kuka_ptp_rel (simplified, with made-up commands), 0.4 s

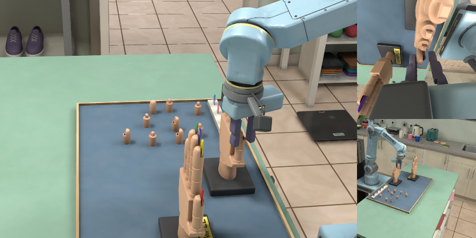R joints -1 2 -7 113 -21 77 43, 417 -37 150, 0 0 -100, -94 -33 0, 23. Torso joints 407. Camera 676 782 688, -15 -85 -51, -99 15 5

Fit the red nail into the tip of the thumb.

PTP_REL {A1 0.67, A2 -1.42, A3 -0.55, A4 -6.67, A5 -3.98, A6 10.22, A7 -4.40}
